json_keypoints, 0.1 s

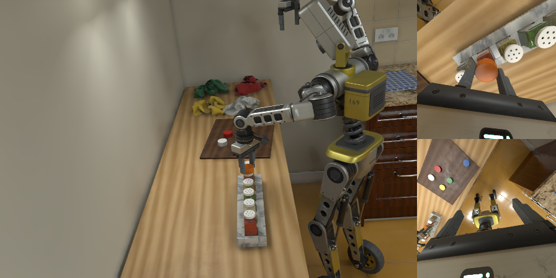R 391 -104 519, 0 0 -100, 0 -100 0, 110. L 111 569 137, 0 0 -100, -2 100 0, 46. Base. Camera -858 1551 974, 69 -57 -45, -68 -72 -13
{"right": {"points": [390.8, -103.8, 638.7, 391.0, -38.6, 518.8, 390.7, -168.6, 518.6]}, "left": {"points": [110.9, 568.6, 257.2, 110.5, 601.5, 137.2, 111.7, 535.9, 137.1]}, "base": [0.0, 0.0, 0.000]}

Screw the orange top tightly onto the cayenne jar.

{"left": {"points": [110.7, 568.6, 252.2, 110.6, 596.5, 132.2, 111.6, 540.9, 132.1]}}
